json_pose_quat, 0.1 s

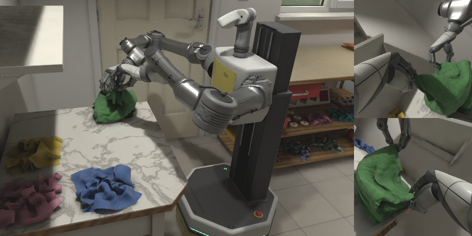R 605 -156 864, 43 27 -86, 73 46 50, 16, tips 16 36 133, 24 66 135, 6 69 135, -11 67 132. L 588 -4 953, 50 -29 -81, -52 65 -55, 1, tips 18 -44 133, 25 -60 135, 7 -62 135, -11 -55 132. Base. Camera 743 1147 1457, -30 -82 -49, -95 31 5
{"right": {"position": [0.605, -0.156, 0.864], "rotation": [0.125, 0.468, 0.845, 0.229], "gripper": 0.016, "thumb": [0.016, 0.036, 0.133], "index": [0.024, 0.066, 0.135], "middle": [0.006, 0.069, 0.135], "ring": [-0.011, 0.067, 0.132]}, "left": {"position": [0.588, -0.004, 0.953], "rotation": [0.189, -0.345, 0.888, -0.239], "gripper": 0.001, "thumb": [0.018, -0.044, 0.133], "index": [0.025, -0.060, 0.135], "middle": [0.007, -0.062, 0.135], "ring": [-0.011, -0.055, 0.132]}, "base": [0.000, 0.000, 0.000]}

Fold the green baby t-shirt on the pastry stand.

{"right": {"gripper": 0.000, "thumb": [0.018, 0.051, 0.128], "index": [0.023, 0.057, 0.132], "middle": [0.006, 0.064, 0.133], "ring": [-0.011, 0.065, 0.131]}, "left": {"gripper": 0.000, "thumb": [0.019, -0.058, 0.128], "index": [0.023, -0.049, 0.131], "middle": [0.006, -0.056, 0.133], "ring": [-0.011, -0.056, 0.132]}}
